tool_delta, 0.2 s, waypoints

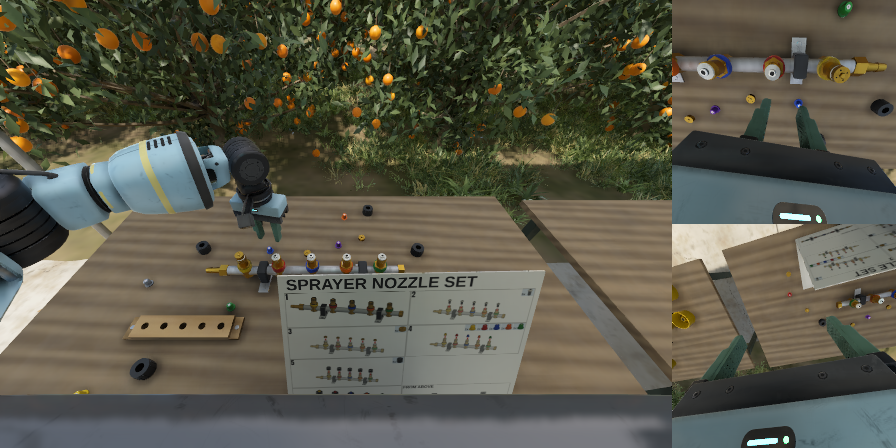R 414 102 196, 0 100 0, -100 0 0, 110. L -169 428 374, 0 100 0, -98 0 21, 36. Base. Camera 570, 0 72 69, 100 0 0

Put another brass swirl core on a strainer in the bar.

R500500500500500500500 L470463524500500513500 B500500500
